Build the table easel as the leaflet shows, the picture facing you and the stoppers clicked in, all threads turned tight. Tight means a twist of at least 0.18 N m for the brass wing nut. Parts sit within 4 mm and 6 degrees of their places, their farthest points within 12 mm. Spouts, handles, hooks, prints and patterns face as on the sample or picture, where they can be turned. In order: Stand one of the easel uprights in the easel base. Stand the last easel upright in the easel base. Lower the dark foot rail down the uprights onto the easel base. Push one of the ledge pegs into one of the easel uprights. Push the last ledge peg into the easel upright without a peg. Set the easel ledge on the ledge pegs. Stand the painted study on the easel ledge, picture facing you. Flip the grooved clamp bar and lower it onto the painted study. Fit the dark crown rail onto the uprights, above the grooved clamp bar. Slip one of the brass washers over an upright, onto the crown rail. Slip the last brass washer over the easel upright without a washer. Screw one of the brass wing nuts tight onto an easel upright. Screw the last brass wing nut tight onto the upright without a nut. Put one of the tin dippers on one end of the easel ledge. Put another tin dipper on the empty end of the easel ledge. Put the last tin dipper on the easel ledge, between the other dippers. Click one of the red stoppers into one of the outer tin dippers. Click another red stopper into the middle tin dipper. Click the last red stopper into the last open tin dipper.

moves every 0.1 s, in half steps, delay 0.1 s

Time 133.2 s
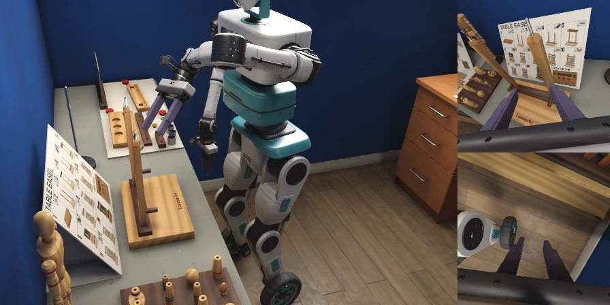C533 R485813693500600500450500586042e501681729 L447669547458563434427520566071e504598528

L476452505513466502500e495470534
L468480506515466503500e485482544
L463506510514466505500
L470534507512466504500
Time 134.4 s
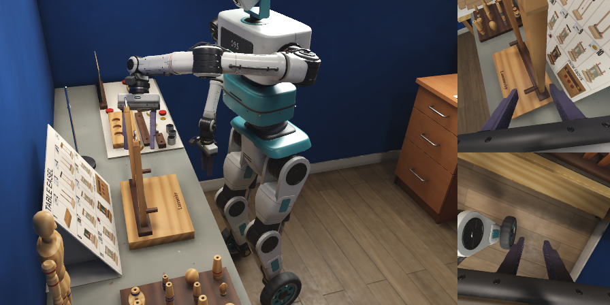C533 R485813693500600500450500586042e501681730 L435692551505582443400503495071e490613546

L496570502512472507500
L499556492509478504500
L503540480506484502500
L506524475504492501500
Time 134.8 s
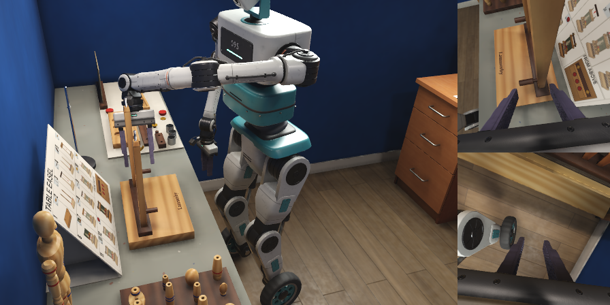C533 R485813693500600500450500586042e501681730 L435706550513587452403501475071e489624548

L507510473
L505504479
L503500485500500500460
L500500493500500500460
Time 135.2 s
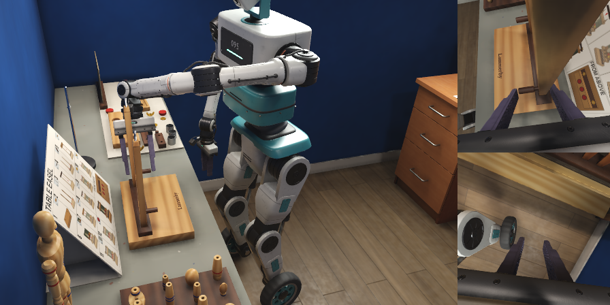C533 R485813693500600500450500586042e501681730 L436709545514587453404501473071e490626544

L497500498500500500460
L496500499499500502460
L499500502500500500460
L497500500500500500490
